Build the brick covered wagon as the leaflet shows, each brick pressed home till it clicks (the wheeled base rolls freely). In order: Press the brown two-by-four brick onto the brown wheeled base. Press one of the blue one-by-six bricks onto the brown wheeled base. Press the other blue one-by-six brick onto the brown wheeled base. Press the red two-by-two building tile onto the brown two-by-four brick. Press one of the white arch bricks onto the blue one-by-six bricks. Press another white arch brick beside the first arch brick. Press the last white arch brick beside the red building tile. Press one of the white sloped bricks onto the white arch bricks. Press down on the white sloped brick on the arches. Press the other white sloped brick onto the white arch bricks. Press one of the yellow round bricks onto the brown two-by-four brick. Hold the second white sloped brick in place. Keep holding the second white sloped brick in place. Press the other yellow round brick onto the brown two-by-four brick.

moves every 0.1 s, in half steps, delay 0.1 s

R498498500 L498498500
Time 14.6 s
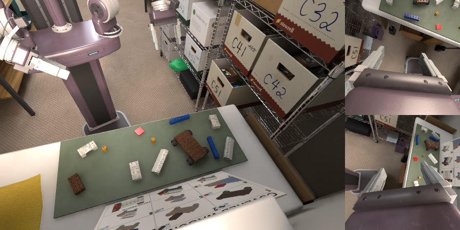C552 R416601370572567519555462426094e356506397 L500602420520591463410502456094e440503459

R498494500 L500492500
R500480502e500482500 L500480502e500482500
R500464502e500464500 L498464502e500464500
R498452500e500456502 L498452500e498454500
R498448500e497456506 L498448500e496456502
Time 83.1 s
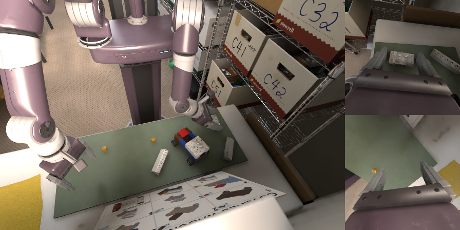C552 R437642301510599497467500405093e430533351 L559656369578561515517503401063e515557386

L502500502498500500490
L502500502500500500490
L502500502500500500490
hold
hold
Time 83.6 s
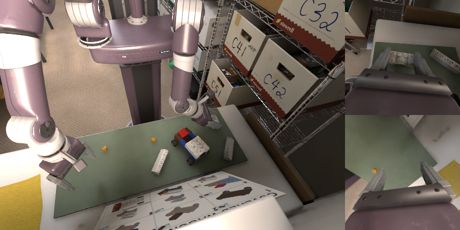C552 R437642301510599497467500405093e430533351 L559656369578561515517502401062e515557386

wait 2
L500474502500502500500
L494448495500506500500
L474432476500522500500
L454430456500540500500
L442444447500554500500
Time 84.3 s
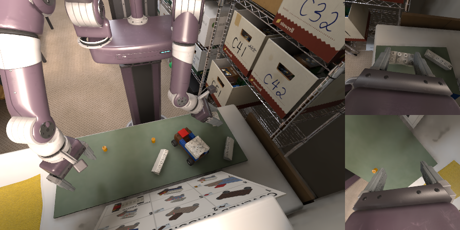C552 R437642301510599497467500405093e430533351 L555646365579561505505502400062e511545391

L441462445500560500500
L445474445498562500500
L446476449498562500500
L442474449500564500500
L438474446500562500500
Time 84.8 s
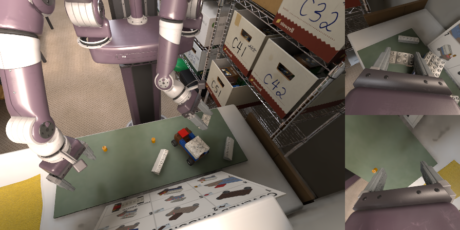C552 R437642301510599497467500405093e430533351 L540637349570561462451502413062e507537400

L432486446500556500500
L434502448500546500500
L457520466500530502500
L483534486498514502500
Re500500502 L500528498498506502500e499520484
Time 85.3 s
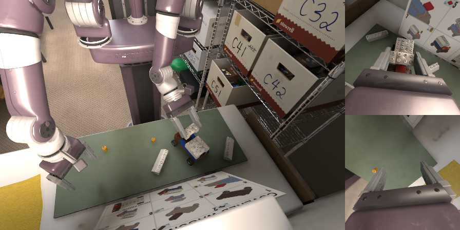C552 R437642301510599497467500405093e430533351 L525637337549562438421502439062e505540401

L502512502e497508488
L502502504e499502494
L502500504
L502500502
hold
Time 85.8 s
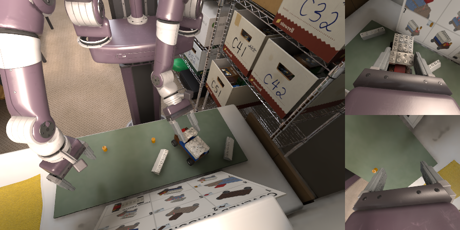C552 R437642301510599497467500405093e430533351 L525640337548561437420502440062e505541399

hold
hold
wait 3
L504502498
L505506494502500500500
L504508496
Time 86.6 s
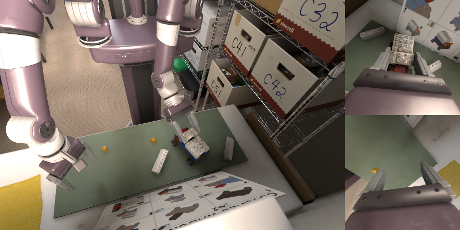C552 R437642301510599497467500405093e430533351 L526641336548562438420502440062e505542398

L504506500
L502506502
L502506502
L502508502
L502510504
